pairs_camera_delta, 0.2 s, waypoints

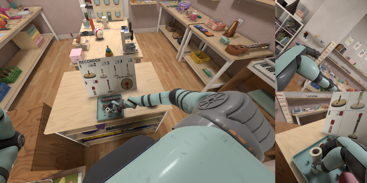R -210 140 732, -62 75 24, -60 -65 48, 18, tips 13 23 105, 18 54 105, 3 53 105. L -496 -157 152, -60 -65 46, 80 -44 41, 81, tips 13 10 103, 18 -89 104, 3 -89 105. Base. Head -33 52. Camera 1498, 1 -60 -80

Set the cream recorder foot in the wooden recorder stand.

R: position x=+1 y=-12 z=-15 grip=-16 thumb thumb_x=+0 thumb_y=+9 thumb_z=-2 index index_x=+0 index_y=-5 index_z=-2 middle middle_x=+0 middle_y=-4 middle_z=-1 | L: position x=+0 y=+0 z=+0 rotation rx=+0.1 ry=+0.0 rz=+0.0 | base forward=+0 left=+0 turn_left=+0.0
